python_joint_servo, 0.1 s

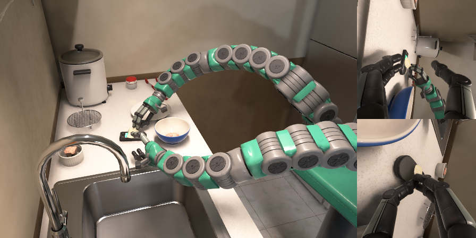R joints 10 15 29 13 22 20 -96, 732 -571 44, 74 35 -57, 52 24 82, 0, tips 0 -4 146, 12 2 147, -12 3 147. L joints -42 22 12 13 96 16 58, 785 -398 84, 33 -93 -14, 4 -14 99, 60, tips 0 39 146, 12 -38 147, -12 -38 147. Camera 962 426 718, -33 -78 -53, -92 39 1
right.servo_j([0.168, 0.269, 0.509, 0.228, 0.378, 0.356, -1.673])
right.gripper.move(0.000)
right.move_thumb(0.000, -0.004, 0.146)
right.move_index(0.012, 0.002, 0.147)
right.move_middle(-0.012, 0.003, 0.147)
left.servo_j([-0.741, 0.387, 0.218, 0.222, 1.668, 0.276, 1.004])
left.gripper.move(0.060)
left.move_thumb(0.000, 0.039, 0.146)
left.move_index(0.012, -0.038, 0.147)
left.move_middle(-0.012, -0.038, 0.147)

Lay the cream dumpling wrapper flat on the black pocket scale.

right.servo_j([0.167, 0.270, 0.510, 0.228, 0.378, 0.356, -1.675])
right.move_thumb(0.000, 0.002, 0.143)
right.move_index(0.012, -0.003, 0.145)
right.move_middle(-0.012, -0.002, 0.145)
